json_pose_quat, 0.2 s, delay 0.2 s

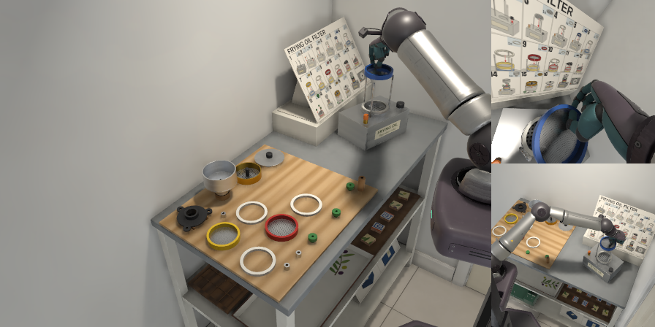R 425 -633 1120, 0 0 -100, 50 -87 0, 0, tips 17 36 106, 19 53 108, 7 45 63, -10 42 56, -22 42 51. Base. Camera 198 854 1769, 39 -71 -59, -90 -42 -8
{"arm": {"position": [0.425, -0.633, 1.120], "rotation": [0.000, 0.966, 0.259, 0.000], "gripper": 0.000, "thumb": [0.017, 0.036, 0.106], "index": [0.019, 0.053, 0.108], "middle": [0.007, 0.045, 0.063], "ring": [-0.010, 0.042, 0.056], "little": [-0.022, 0.042, 0.051]}, "base": [0.000, 0.000, 0.000]}

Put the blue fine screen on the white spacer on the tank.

{"arm": {"position": [0.425, -0.632, 1.075], "gripper": 0.001, "thumb": [0.018, 0.041, 0.103], "index": [0.019, 0.049, 0.105], "middle": [0.007, 0.045, 0.062], "ring": [-0.011, 0.042, 0.056]}}
